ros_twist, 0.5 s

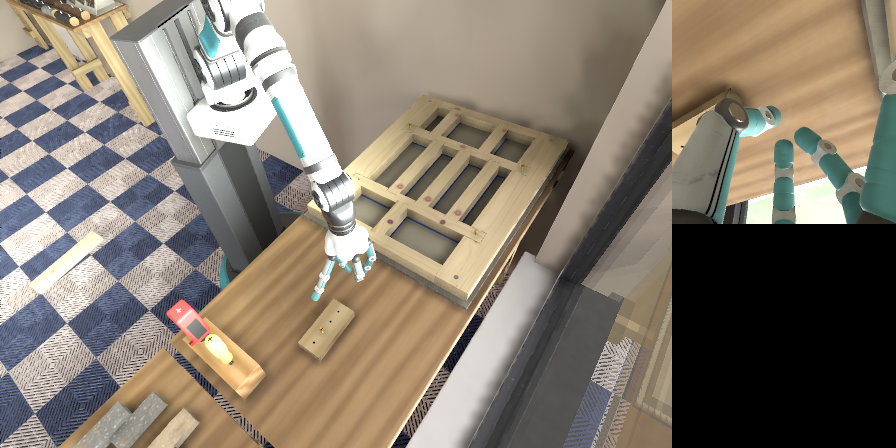R 549 -338 97, 13 -8 -99, 98 -16 14, 20, tips 0 -18 147, 113 -37 129, 10 14 147, -11 15 147, -112 -36 130. Base. Camera 782 -794 900, -32 55 -77, 92 37 -11

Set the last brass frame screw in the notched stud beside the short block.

twist: {linear: {x: -0.046, y: -0.217, z: -0.033}, angular: {x: 0.17, y: 0.22, z: -0.01}}
gripper: {position: 0.020}
thumb: {thumb_x: 0.000, thumb_y: 0.000, thumb_z: 0.000}
index: {index_x: 0.000, index_y: 0.000, index_z: 0.000}
middle: {middle_x: 0.000, middle_y: 0.000, middle_z: 0.000}
ring: {ring_x: 0.000, ring_y: 0.000, ring_z: 0.000}
little: {little_x: 0.000, little_y: 0.000, little_z: 0.000}
cmd_vel: {linear: {x: 0.000, y: 0.000}, angular: {z: 0.000}}
